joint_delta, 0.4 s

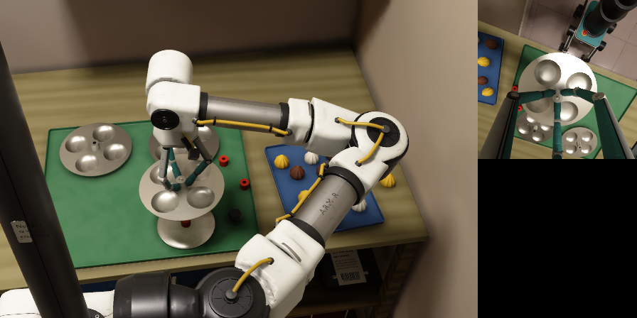R joints 97 48 -77 132 100 -100 1, 458 -130 170, 0 0 -100, 10 99 0, 15, tips 0 -13 199, 12 7 199, -13 8 199. Torso joints 293. Base. Camera -328 -182 1164, 64 -6 -76, -8 -100 1

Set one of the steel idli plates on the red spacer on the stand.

R428509439517387553496485t500515495i480488491m522489491 B500500500
